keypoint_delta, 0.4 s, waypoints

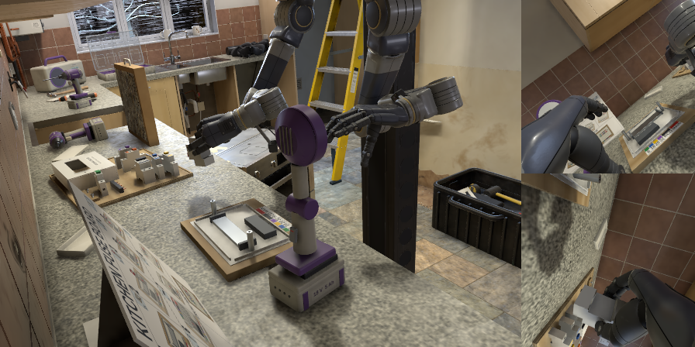R -202 354 1121, -67 46 58, -65 0 -76, 30, tips 15 23 124, 23 67 125, 7 68 125, -10 43 56, -22 42 51. L 151 312 874, -63 77 -15, 74 64 18, 96, tips 15 12 123, 21 -106 124, 4 -106 125, -13 -107 122, -28 -104 102. Base. Camera 1402, -4 37 93, 99 10 0

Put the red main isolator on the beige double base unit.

R500540500491500489509500511t502531489i498483495m499485493r500500500l500500500 L501500500 B500500500
